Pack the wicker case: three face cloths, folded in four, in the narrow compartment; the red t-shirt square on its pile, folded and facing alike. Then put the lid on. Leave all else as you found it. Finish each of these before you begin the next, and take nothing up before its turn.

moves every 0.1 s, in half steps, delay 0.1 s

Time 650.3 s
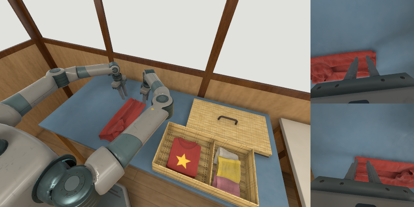C546 R480703450486599506459500409034e507623363 L439702462514599493541500591031e355629425

R485544514 L522544531
R487542513 L520544525
R489534509 L516534518
R491524505 L511526511
R496512501 L506514505
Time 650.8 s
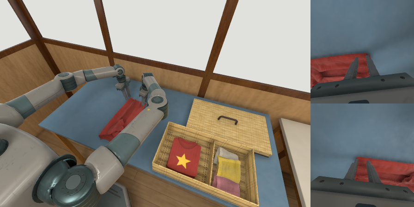C546 R477711453486599506459500409034e502629366 L444711468515599493541500591031e365634422

hold
hold
hold
L498498497
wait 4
R498502497 L496500495
R498506497 L495506494
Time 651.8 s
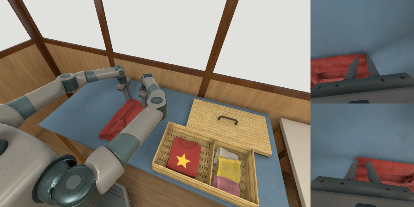C546 R477712454486599506459500409034e502629366 L444712468515599494541500591031e366634422

R498514494 L494514492
R498520494 L494520489
R498524491 L494524489
R498524491 L496524488
R497520492 L494520489
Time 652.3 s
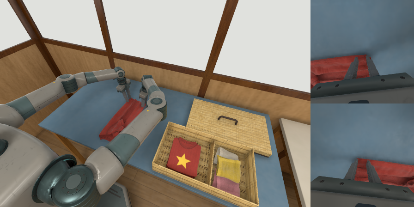C546 R477716453486599506459500409034e502632366 L443716467515599494541500591031e364637422

R498514494500500500497 L494514492
hold
R499502496 L498502497
hold
hold
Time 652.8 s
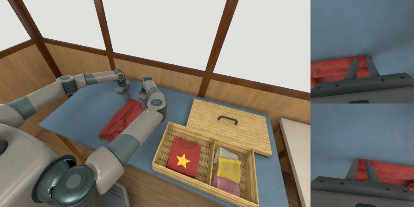C546 R477718452486599506459500409031e502633366 L443718466515599494541500591031e363638422

hold
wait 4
R498502497500500500496 L498500497500500500496
hold
hold
hold
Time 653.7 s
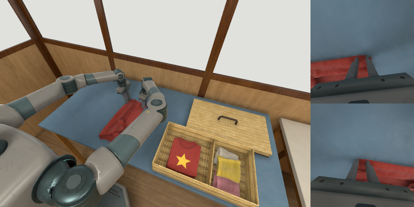C546 R477718452486599507459500409027e502633366 L443718466515599494541500591027e363638422

R499500496500500500496 L499500496500500500496
R498500494 L498500494
R498500494500500500495 L497500492500500500495
R497502492
R498500491499500498496 L497500492500500500496
